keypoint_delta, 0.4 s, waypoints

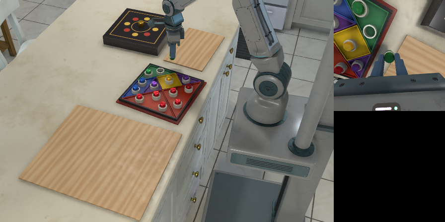R 24 1016 1405, -1 100 1, -8 -1 100, 23. Base. Camera 1096, 0 69 72, 100 0 0

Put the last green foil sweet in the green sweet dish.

R451507453498500503499501494 B500500500
